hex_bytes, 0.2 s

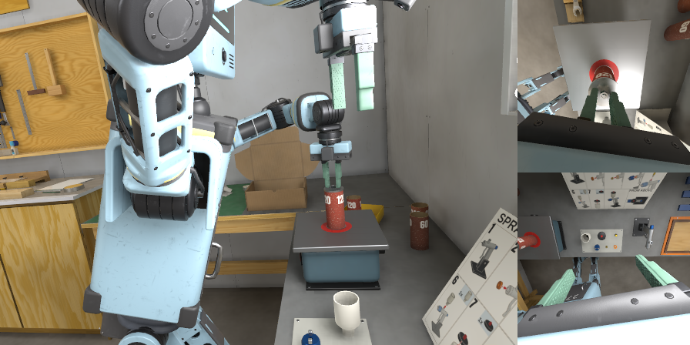R 140 17 503, 0 100 0, 5 0 -100, 110. L 189 259 916, 0 100 0, 90 0 -44, 22. Base. Camera 531, -3 21 98, 99 12 0

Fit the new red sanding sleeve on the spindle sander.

800800800800800800000800800800803800643FB1800800800
